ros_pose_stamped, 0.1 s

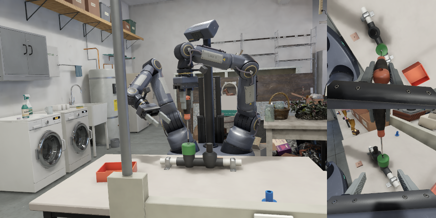R 353 -196 188, 37 76 -53, 90 -44 0, 77. L 426 -68 266, 0 1 -100, 86 -52 -1, 32. Base. Camera 1521 81 373, -97 -22 -10, -22 97 -5
right_pose: {position: {x: 0.3532, y: -0.1955, z: 0.1876}, orientation: {x: -0.743, y: -0.462, z: -0.410, w: 0.256}}
right_gripper: {position: 0.0768}
left_pose: {position: {x: 0.4255, y: -0.0681, z: 0.2662}, orientation: {x: -0.871, y: -0.491, z: 0.000, w: 0.005}}
left_gripper: {position: 0.0320}
base: {forward: 0.0000, left: 0.0000, turn_left: 0.000}

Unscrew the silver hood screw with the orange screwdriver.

left_pose: {position: {x: 0.4265, y: -0.0691, z: 0.2645}, orientation: {x: -0.955, y: -0.297, z: -0.001, w: 0.002}}
left_gripper: {position: 0.0238}
base: {forward: 0.0001, left: -0.0001, turn_left: -0.001}
